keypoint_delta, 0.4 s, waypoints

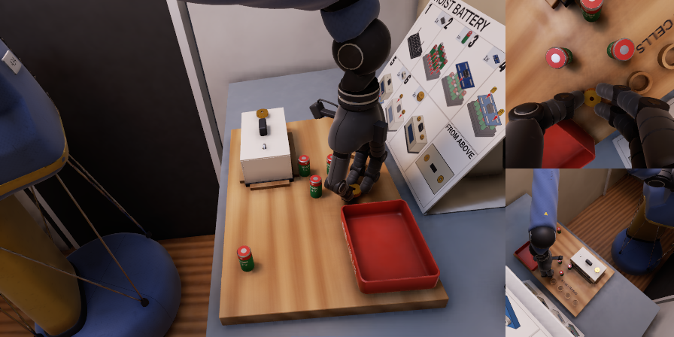R 120 462 470, 0 100 0, 72 0 69, 14, tips 0 -19 176, 15 18 177, -15 18 177. Base. Camera 515, -9 64 76, 99 15 0

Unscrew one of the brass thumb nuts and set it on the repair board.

R499502500495501493508501506t500495500i500505500m500504500 B500500500
